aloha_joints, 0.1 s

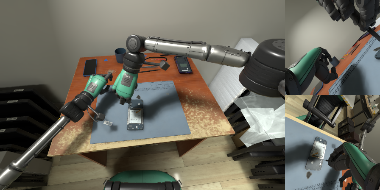R joints 92 16 -93 83 112 -78 -102, 438 60 850, 22 12 -97, -93 33 -17, 0, tips 16 36 125, 21 47 122, 4 52 123, -9 33 67, -19 34 62. L joints 4 39 -20 110 -20 -3 45, 555 162 822, 74 -24 -63, -53 37 -76, 11, tips 17 -29 106, 18 -65 108, 7 -44 74, -10 -40 66, -21 -39 60. Torso joints 217. Base. Head 0 44. Camera 148 0 1258, 60 0 -80, 0 -100 0
[0.073, 0.676, -0.343, 1.912, -0.341, -0.058, 0.792, 0.11, 0.017, -0.029, 0.106, 0.018, -0.065, 0.108, 0.007, -0.044, 0.074, -0.010, -0.040, 0.066, -0.021, -0.039, 0.060, 1.604, 0.282, -1.621, 1.445, 1.959, -1.355, -1.782, 0.00, 0.016, 0.036, 0.125, 0.021, 0.047, 0.122, 0.004, 0.052, 0.123, -0.009, 0.033, 0.067, -0.019, 0.034, 0.062, 0.217, 0.000, 0.000, 0.000, 0.003, 0.766]

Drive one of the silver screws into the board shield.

[0.073, 0.676, -0.343, 1.912, -0.341, -0.058, 0.792, 0.12, 0.017, -0.028, 0.106, 0.018, -0.065, 0.108, 0.007, -0.044, 0.074, -0.010, -0.040, 0.066, -0.021, -0.039, 0.060, 1.604, 0.282, -1.621, 1.445, 1.959, -1.355, -1.782, 0.00, 0.015, 0.041, 0.123, 0.021, 0.046, 0.121, 0.004, 0.050, 0.122, -0.009, 0.032, 0.068, -0.019, 0.033, 0.063, 0.217, 0.000, 0.000, 0.000, 0.004, 0.766]
